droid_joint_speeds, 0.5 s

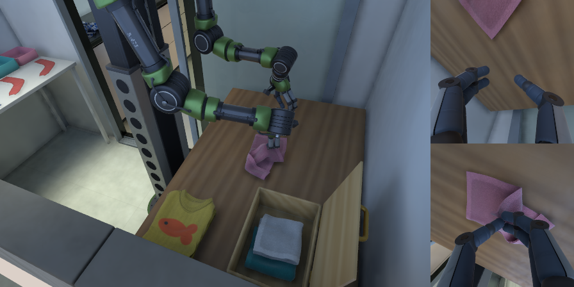R joints -17 10 72 51 -96 72, 445 13 92, -8 22 -97, 53 -82 -22, 0, tips 0 -5 142, 12 7 144, -12 7 144. L joints -7 -7 101 -21 -110 -28, 437 219 117, 34 -1 -94, -77 57 -28, 42, tips 0 29 145, 12 -30 146, -12 -30 146. Torso joints 795. Base. Camera 659 -713 813, -39 61 -69, 87 48 -7

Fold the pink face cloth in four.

[0.23, -0.06, 0.00, 0.23, 0.06, 0.07, 1.00, 0.000, 0.000, 0.000, 0.000, 0.000, 0.000, 0.000, 0.000, 0.000, -0.13, 0.11, -0.18, -0.13, 0.01, -0.32, 0.72, 0.000, -0.010, 0.000, 0.000, 0.003, 0.000, 0.000, 0.006, 0.000, 0.000, 0.000, 0.000, 0.000]
